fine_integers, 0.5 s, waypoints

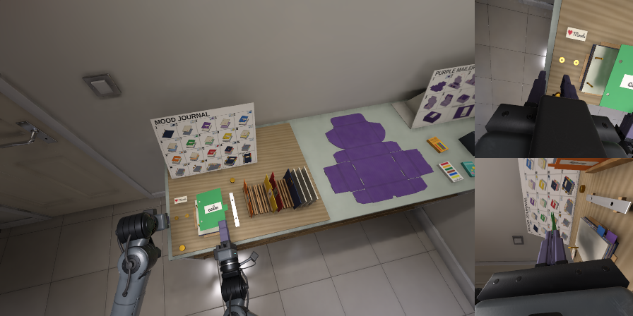R 348 54 925, 98 21 -5, 0 -22 -97, 0. L 355 278 946, 25 5 -97, 21 -98 0, 30. Base. Head 0 62. Camera 224 0 1689, 47 0 -88, 0 -100 0
34837,5370,92508,-14849,9542,-11908,44,35459,27837,94625,-30745,-3251,-3986,3016,0,0,0,-16,10837

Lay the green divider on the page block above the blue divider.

34205,7202,88437,-13932,10451,-10726,0,35457,27869,94632,-30747,-3250,-3987,3016,-1,9,-1,-10,10837
